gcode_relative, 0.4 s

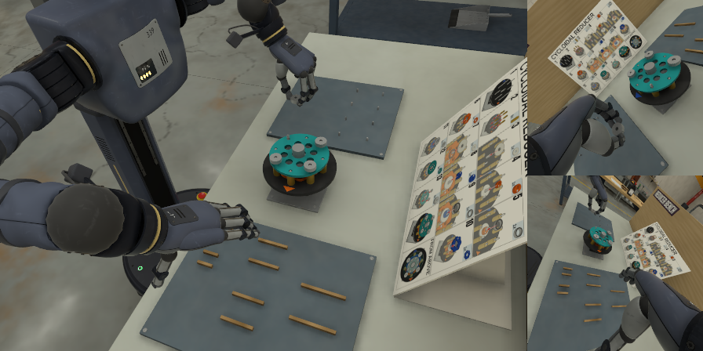R 540 -360 192, 0 0 -100, 34 94 0, 96, tips 15 -26 115, 21 119 115, 4 121 117, -12 121 113, -28 117 92. L 441 114 122, 0 0 -100, -100 7 0, 17, tips 15 -30 124, 24 -62 125, 6 -61 125, -10 -42 56, -22 -42 51. Base. Camera 830 -571 707, -41 55 -73, 85 51 -9

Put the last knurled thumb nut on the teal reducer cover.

T2 G91 G1 X13.5 Y-38.4 Z19.4 A-0.2 B0.1 C16.0 S2.0
